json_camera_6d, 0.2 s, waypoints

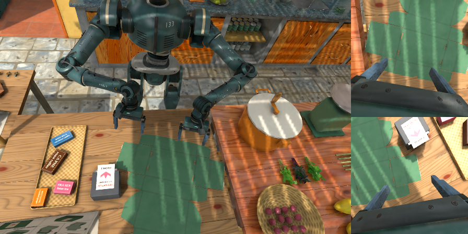R -214 53 939, -16 79 59, -98 -20 0, 110. L 77 112 979, -16 78 60, -98 -20 -1, 110. Base. Camera 1023, 12 -57 -81
{"right": {"position": [-0.214, 0.053, 0.939], "rotation": [-0.117, 0.582, -0.804, -0.980, -0.199, -0.002], "gripper": 0.110}, "left": {"position": [0.077, 0.112, 0.979], "rotation": [-0.113, 0.593, -0.797, -0.980, -0.198, -0.008], "gripper": 0.110}, "base": [0.000, 0.000, 0.000]}

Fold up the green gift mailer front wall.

{"right": {"position": [-0.215, 0.053, 0.939], "rotation": [-0.112, 0.583, -0.804, -0.981, -0.195, -0.004], "gripper": 0.110}, "left": {"position": [0.076, 0.111, 0.978], "rotation": [-0.124, 0.590, -0.798, -0.978, -0.208, -0.002], "gripper": 0.110}, "base": [0.005, 0.006, -0.008]}
